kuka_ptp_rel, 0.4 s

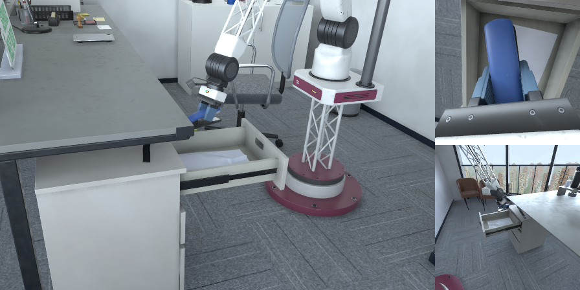R joints -25 26 28 94 -2 6 9, 835 373 703, 38 17 -91, 31 -95 -5, 36. Camera 1308 1660 1273, -34 -83 -45, -93 36 5

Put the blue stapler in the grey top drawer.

PTP_REL {A1 0.23, A2 6.03, A3 2.31, A4 -4.30, A5 -1.73, A6 -4.04, A7 1.54}
GRIP(25.1)
